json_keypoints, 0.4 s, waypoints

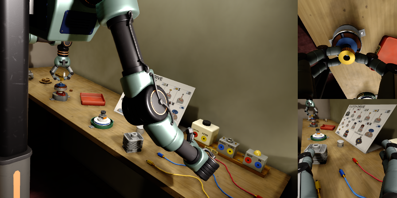R 406 -321 138, 49 87 -7, 87 -48 14, 126, tips 0 -75 146, 12 74 147, -12 74 147. L 404 499 115, 0 0 -100, 94 -34 0, 20, tips 0 20 129, 12 -18 131, -12 -18 131. Base. Camera -410 -789 599, 75 57 -33, 65 -75 17
{"right": {"points": [347.4, -425.4, 146.3, 342.9, -286.3, 127.3, 469.6, -356.1, 148.2], "thumb": [0.0, -74.9, 145.6], "index": [11.5, 73.7, 146.7], "middle": [-11.5, 73.7, 146.7]}, "left": {"points": [403.6, 498.2, 234.7, 422.6, 491.9, 114.7, 384.8, 505.6, 114.7], "thumb": [0.0, 19.5, 128.6], "index": [11.5, -17.9, 130.7], "middle": [-11.5, -17.8, 131.0]}, "base": [0.0, 0.0, 0.000]}

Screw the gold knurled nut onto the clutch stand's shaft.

{"right": {"points": [347.5, -426.1, 146.0, 343.0, -287.0, 127.0, 469.7, -356.8, 148.0], "index": [11.5, 73.6, 146.8], "middle": [-11.5, 73.6, 146.8]}, "left": {"points": [403.8, 496.0, 234.5, 416.2, 492.3, 114.4, 391.5, 501.3, 114.5], "thumb": [0.0, 8.6, 123.6], "index": [11.5, -7.1, 124.7], "middle": [-11.5, -6.0, 125.1]}, "base": [0.1, 0.5, 0.000]}
